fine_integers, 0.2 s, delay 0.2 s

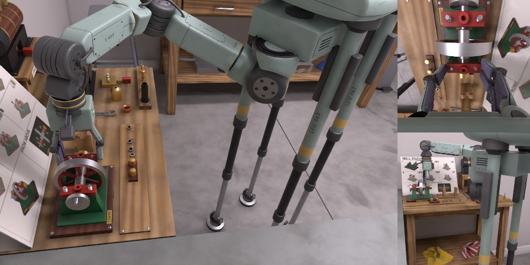R 750 -118 113, 0 0 -100, 84 -54 0, 72. Base. Camera 955 425 666, -56 -51 -65, -73 68 9
75045,-11796,11271,-27586,-14993,65,7166,0,0,0

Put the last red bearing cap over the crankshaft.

75044,-11795,10371,-27576,-14999,53,6392,-4,-15,-1
